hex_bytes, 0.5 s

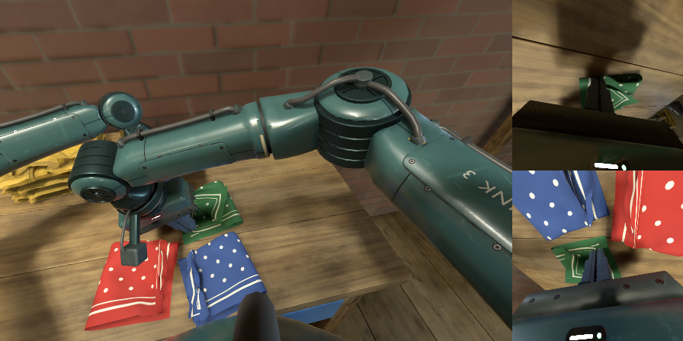R -134 384 266, 25 93 27, -92 32 -25, 2. L -163 384 348, 36 93 -10, 90 -31 31, 2. Base. Head 0 42. Camera 1228, 0 67 74, 100 0 0

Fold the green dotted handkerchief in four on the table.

800800800800800800D937FF8008007FC81A80BD91800800800800800
